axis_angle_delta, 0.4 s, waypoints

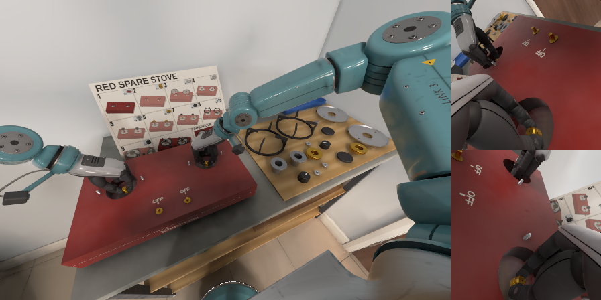R 505 -98 880, 0 -1 -100, 51 86 -1, 1, tips 15 35 124, 17 59 125, 7 45 63. L 502 153 880, 0 0 -100, 3 100 0, 2, tips 16 -35 124, 17 -58 126, 7 -45 64. Base. Head -23 46. Camera 181 -31 1272, 64 -27 -72, -39 -92 0

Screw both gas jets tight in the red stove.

right position: 0.0 0.0 0.0; rotation: 0.00 0.01 -1.00 32.2; gripper: 0.0; thumb: 0.2 1.3 -0.4; index: 0.2 -1.3 -0.5; middle: 0.0 0.0 0.0
left position: 0.0 0.0 0.0; rotation: 0.01 0.00 -1.00 31.1; gripper: 0.0; thumb: 0.0 -1.2 -0.4; index: 0.2 1.5 -0.5; middle: 0.0 0.0 0.0
base: 0.0 0.0 0.0
head: 0.1 0.0
